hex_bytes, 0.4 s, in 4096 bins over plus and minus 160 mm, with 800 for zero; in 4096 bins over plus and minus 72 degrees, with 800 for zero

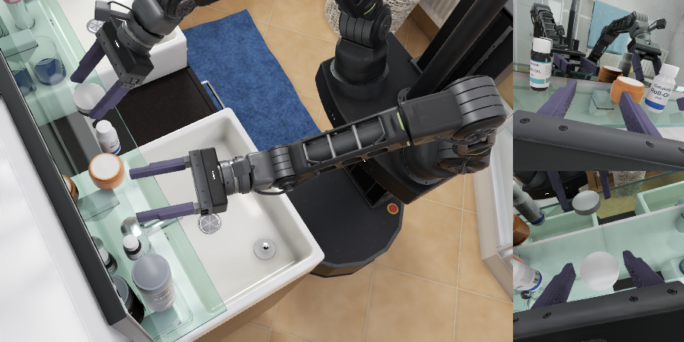R -222 800 494, -61 71 -36, -50 0 87, 78. L -107 799 298, -97 2 -25, -25 0 97, 70. Camera 2039, 11 91 40, 99 -12 0

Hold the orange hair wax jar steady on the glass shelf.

8008018008008008004A783889380A6787C081C656
